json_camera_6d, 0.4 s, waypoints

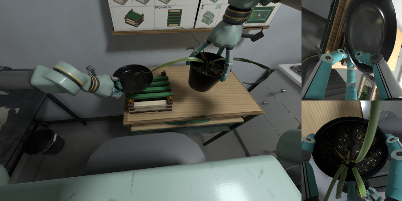R 235 -142 432, 0 57 82, -67 61 -42, 142, tips 0 -82 146, 68 38 147, -72 41 145. L -152 -53 523, 33 2 94, 39 -91 -12, 0, tips 0 7 145, 7 -5 146, -5 -6 145. Base. Head -6 54. Camera 707, 0 -58 -82
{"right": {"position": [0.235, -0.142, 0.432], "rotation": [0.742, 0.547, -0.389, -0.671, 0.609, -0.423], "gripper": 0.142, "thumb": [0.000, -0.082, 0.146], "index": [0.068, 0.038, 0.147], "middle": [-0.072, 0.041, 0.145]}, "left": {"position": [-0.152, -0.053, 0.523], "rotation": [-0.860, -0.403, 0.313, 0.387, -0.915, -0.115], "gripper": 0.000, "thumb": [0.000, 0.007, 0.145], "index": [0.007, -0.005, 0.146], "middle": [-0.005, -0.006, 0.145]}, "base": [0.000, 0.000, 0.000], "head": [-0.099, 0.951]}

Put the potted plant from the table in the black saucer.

{"right": {"position": [0.236, -0.143, 0.429], "rotation": [0.742, 0.547, -0.388, -0.670, 0.610, -0.423], "gripper": 0.130, "thumb": [0.001, -0.068, 0.149], "index": [0.045, 0.026, 0.152], "middle": [-0.051, 0.031, 0.152]}, "left": {"position": [-0.078, -0.058, 0.545], "rotation": [-0.804, -0.466, 0.369, 0.447, -0.883, -0.141], "gripper": 0.005, "thumb": [0.000, -0.013, 0.132], "index": [0.000, 0.009, 0.138], "middle": [0.001, 0.009, 0.137]}, "base": [0.000, 0.000, 0.000], "head": [-0.098, 0.951]}
